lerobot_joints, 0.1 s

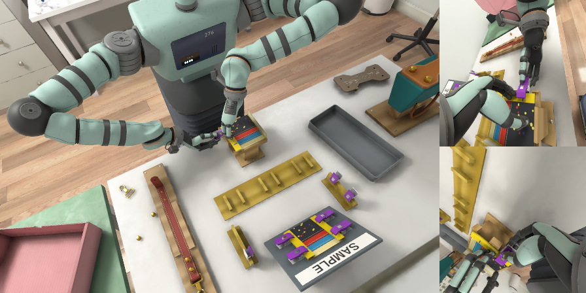R joints 93 82 -114 139 128 4 116, 374 -81 78, 18 98 8, 1 8 -100, 7, tips 14 31 104, 18 50 105, 4 51 104. L joints 117 43 -92 127 90 -70 92, 378 -25 100, -14 15 -98, -69 69 20, 47, tips 13 -9 105, 18 -69 105, 3 -69 105. Torso joints 157. Base. Camera 833 -218 735, -53 17 -83, 44 89 -10
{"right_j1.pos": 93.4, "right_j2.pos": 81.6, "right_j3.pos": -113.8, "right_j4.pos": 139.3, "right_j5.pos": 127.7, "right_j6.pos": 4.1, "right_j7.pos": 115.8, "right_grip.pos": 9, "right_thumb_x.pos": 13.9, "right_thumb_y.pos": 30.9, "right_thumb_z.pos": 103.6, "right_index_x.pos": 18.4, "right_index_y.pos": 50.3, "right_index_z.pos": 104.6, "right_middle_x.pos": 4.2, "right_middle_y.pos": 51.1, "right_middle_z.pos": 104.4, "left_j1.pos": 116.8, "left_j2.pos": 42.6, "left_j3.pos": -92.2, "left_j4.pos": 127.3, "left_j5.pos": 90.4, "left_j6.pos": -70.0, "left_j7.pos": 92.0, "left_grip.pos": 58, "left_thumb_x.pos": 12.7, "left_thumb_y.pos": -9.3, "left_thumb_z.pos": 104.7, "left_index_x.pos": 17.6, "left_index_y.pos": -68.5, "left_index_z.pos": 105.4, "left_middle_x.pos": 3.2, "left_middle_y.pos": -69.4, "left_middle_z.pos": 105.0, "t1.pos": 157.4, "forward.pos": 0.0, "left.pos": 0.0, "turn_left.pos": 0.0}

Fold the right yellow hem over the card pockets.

{"right_j1.pos": 93.8, "right_j2.pos": 81.5, "right_j3.pos": -114.2, "right_j4.pos": 139.4, "right_j5.pos": 127.8, "right_j6.pos": 4.4, "right_j7.pos": 115.8, "right_grip.pos": 11, "right_thumb_x.pos": 13.8, "right_thumb_y.pos": 29.5, "right_thumb_z.pos": 103.7, "right_index_x.pos": 18.7, "right_index_y.pos": 50.8, "right_index_z.pos": 104.5, "right_middle_x.pos": 4.2, "right_middle_y.pos": 52.5, "right_middle_z.pos": 104.4, "left_j1.pos": 116.7, "left_j2.pos": 42.4, "left_j3.pos": -92.4, "left_j4.pos": 127.0, "left_j5.pos": 90.6, "left_j6.pos": -70.0, "left_j7.pos": 91.8, "left_grip.pos": 60, "left_thumb_x.pos": 12.7, "left_thumb_y.pos": -9.3, "left_thumb_z.pos": 104.7, "left_index_x.pos": 18.5, "left_index_y.pos": -70.1, "left_index_z.pos": 105.7, "left_middle_x.pos": 2.8, "left_middle_y.pos": -69.9, "left_middle_z.pos": 105.9, "t1.pos": 157.2, "forward.pos": 0.0, "left.pos": -0.3, "turn_left.pos": 0.0}
